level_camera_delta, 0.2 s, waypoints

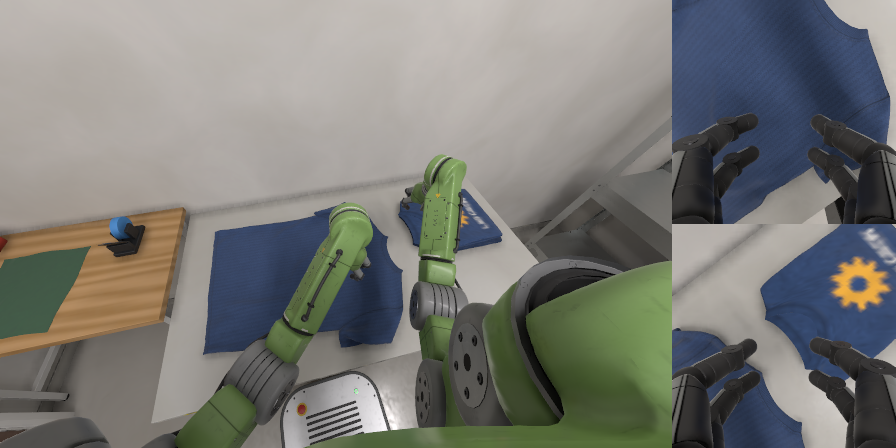R 284 599 546, 10 90 42, 92 8 -38, 50, tips 19 -33 146, 18 33 146, -18 33 146, -18 -33 147. L 30 611 328, 1 98 21, 84 10 -53, 50, tips 19 33 146, 18 -33 146, -18 -33 147, -18 33 146. Base. Head -15 52. Camera 791, 0 79 61, 100 0 0

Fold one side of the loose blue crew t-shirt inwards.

R501500499500501501501t500500500i500500500m500500500r500500500 L501500499500500501499t500501500i500500500m500500500r500500500 B514522475 E501499
